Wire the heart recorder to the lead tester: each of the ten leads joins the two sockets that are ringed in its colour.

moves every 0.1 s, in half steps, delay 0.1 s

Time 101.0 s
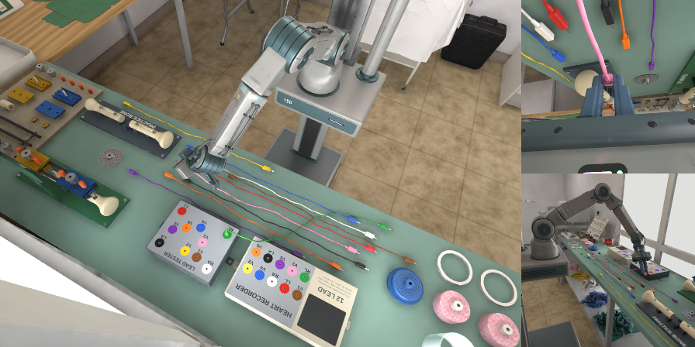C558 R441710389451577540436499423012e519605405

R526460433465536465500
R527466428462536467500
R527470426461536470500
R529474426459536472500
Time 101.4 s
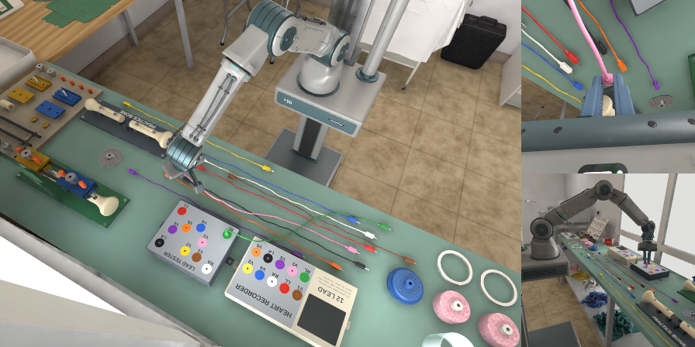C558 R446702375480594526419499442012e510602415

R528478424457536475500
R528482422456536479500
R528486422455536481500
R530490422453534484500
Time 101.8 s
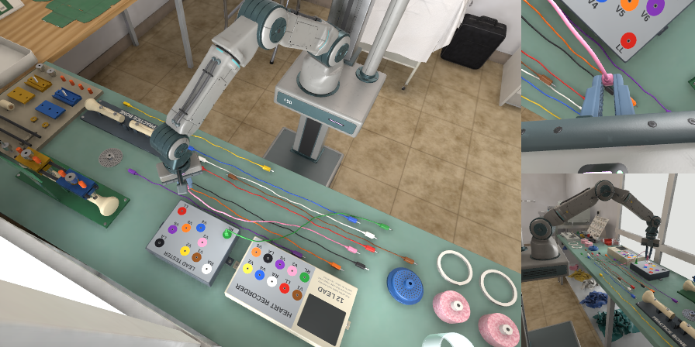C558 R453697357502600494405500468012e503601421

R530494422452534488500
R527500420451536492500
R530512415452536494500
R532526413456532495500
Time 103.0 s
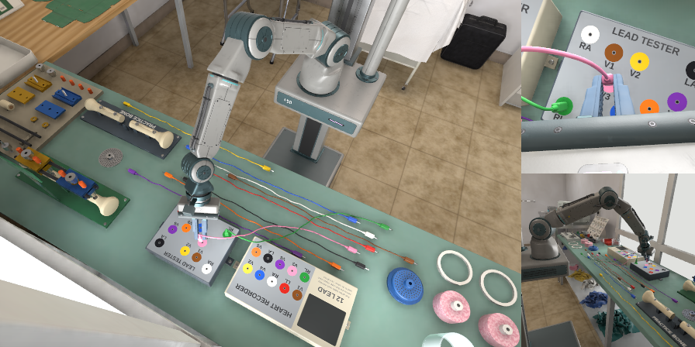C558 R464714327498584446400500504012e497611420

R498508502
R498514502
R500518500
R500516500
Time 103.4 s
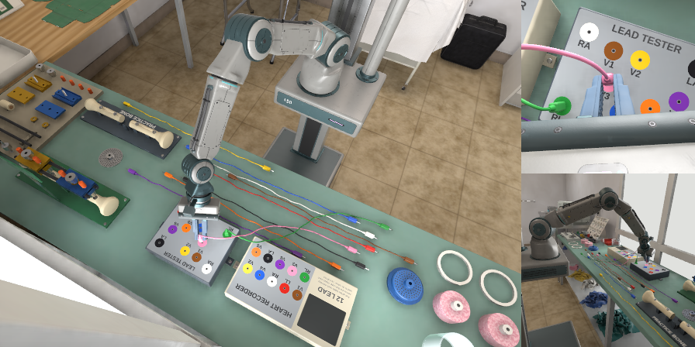C558 R463716327498584446400500504012e496612420

R500514500
R500514500
R500510500
hold
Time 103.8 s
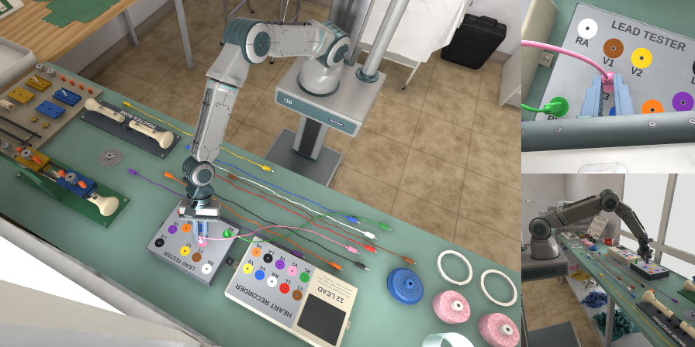C558 R463719327498584446400500504012e495614420

hold
R500512500
R500522500
R500526500
R500528500
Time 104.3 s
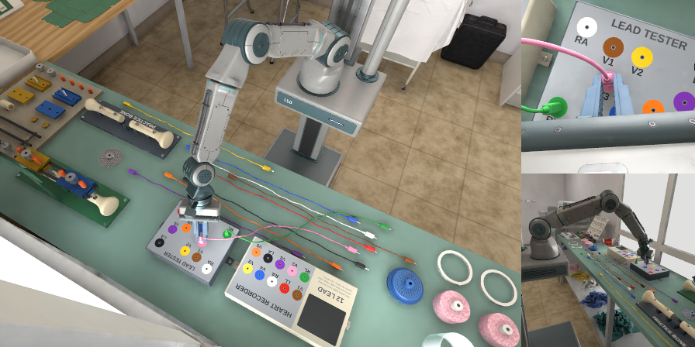C558 R463720327498584446400500504012e495615420

hold
hold
R500512500
R500500500
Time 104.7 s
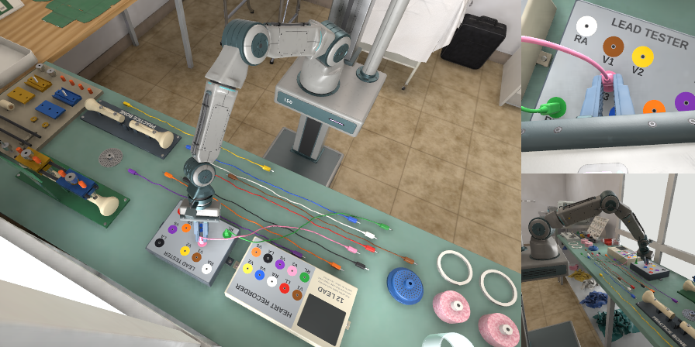C558 R463720327497584445400499504012e494615420

R500498500
hold
hold
R500496500500500500510
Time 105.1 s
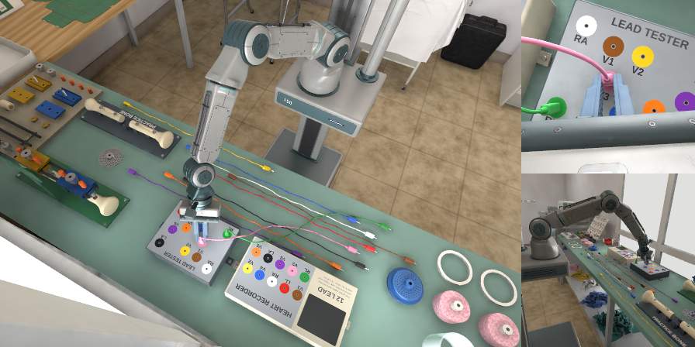C558 R463720327498584446400500504012e495615420

hold
R500498500
hold
R502486508
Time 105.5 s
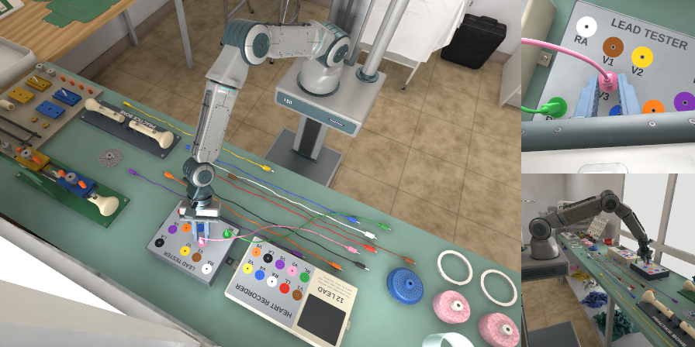C558 R463720327498584446400500504022e495615420

R502456520
R501428543504496501500
R501412567512490499500
R498418584525482501500
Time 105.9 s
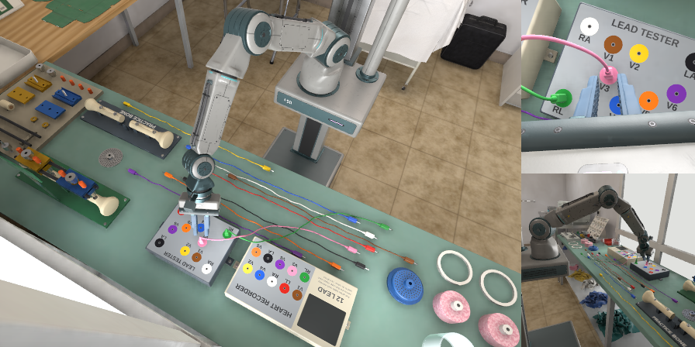C558 R464712332498585447400499503022e496607424

R498438591537472502500
R497462589544466505500
R497478587546464506500
R495486589547464510500
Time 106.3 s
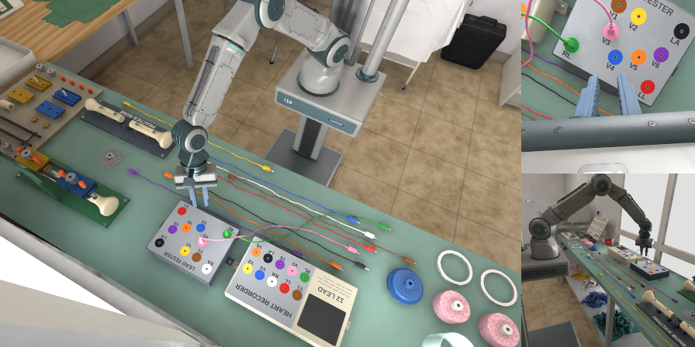C558 R463698352504596472402499482022e504594428

R495494589548462514500
R495500589547462518500
R493506590546462521500
R491512590544464523500
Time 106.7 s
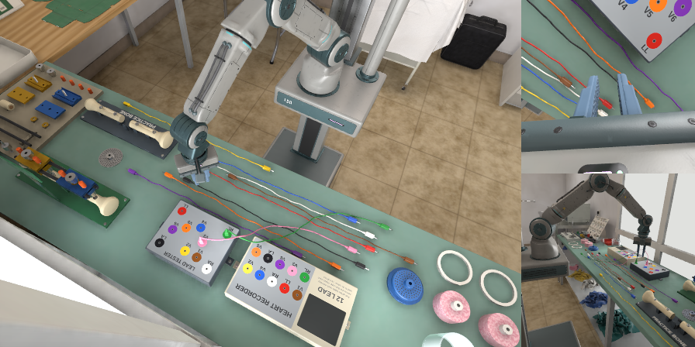C558 R463697368498600501409499459022e509591426

R491516588543464525500
R490520586539464528500
R490524584538462531500
R490530582536462533500
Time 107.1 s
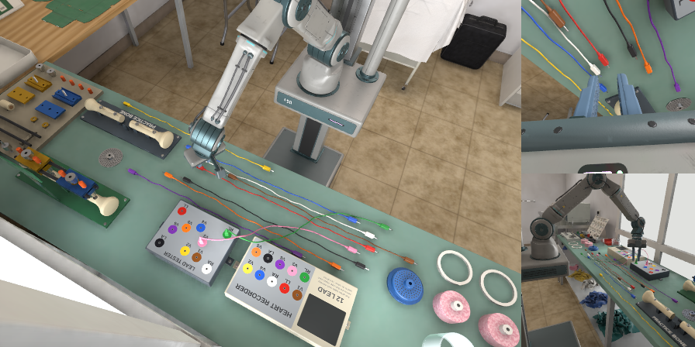C558 R461700389474592529425499434022e520588421

R489536580533462538500e567514444
R489540578531464538500e578532427
R488546574528464541500e586558409
R482560567523466538500e591596392
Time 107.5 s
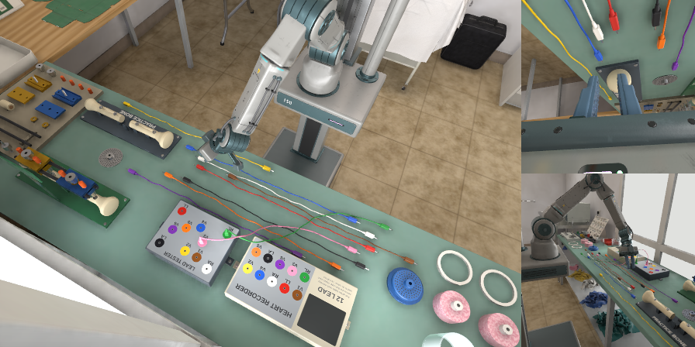C558 R458708406443573538444500417022e535594407

R479576562518470533500e588640382
R478580550513478524500
R480572531507488513500
R485552516
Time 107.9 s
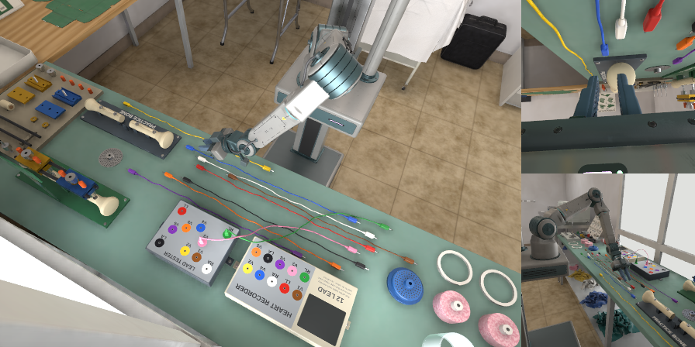C558 R455721416424556533460500408022e546615390

R493526506
hold
hold
hold
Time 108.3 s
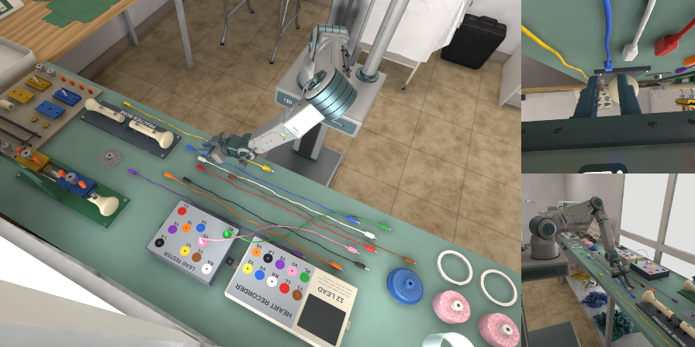C558 R453728418422554532461500408022e546624387

R483504508500502500503
R466508514500504500500
R457510518500506500500
R458510515
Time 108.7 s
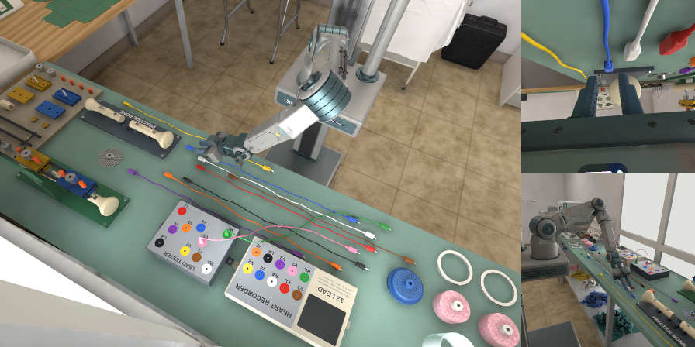C558 R447729421423554534459500409025e541626387

R467518516500502500500
R474526512
R481526508
R487520507
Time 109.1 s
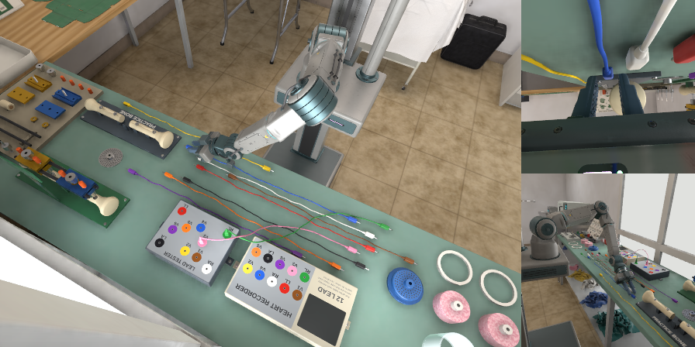C558 R441734423424554535458500409025e535631387

R495510503
hold
R498502500500500500475
hold
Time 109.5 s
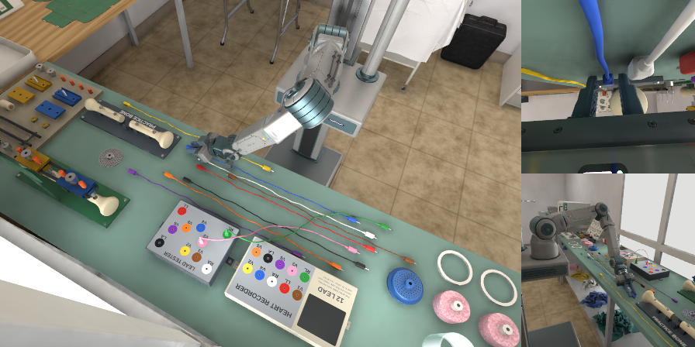C558 R440735424424554535458500409025e534632387

hold
hold
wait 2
R500474500500502498500
R501444496499504496500
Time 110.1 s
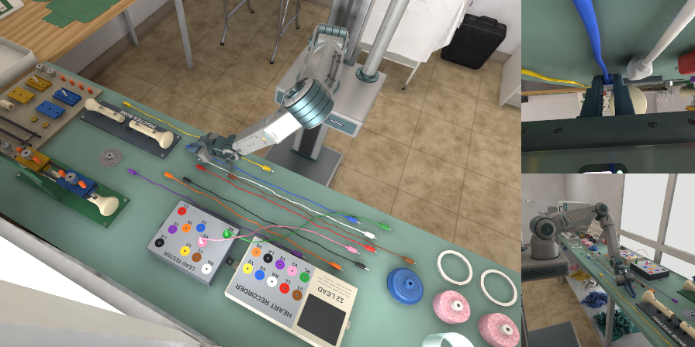C558 R440735424424554535458500409012e534632387

R504420483496508491500
R508416472492514483500
R509424459486522474500
R511434450480530467500
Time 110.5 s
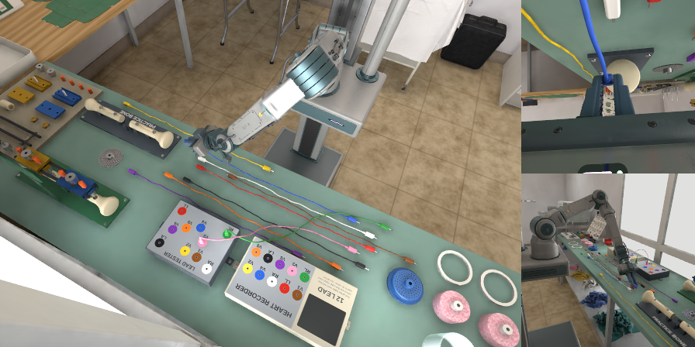C558 R441719419431562538452500413012e533614394

R516442441476532464500
R518450434473534463500
R519458430469534464500
R518466426468534466500
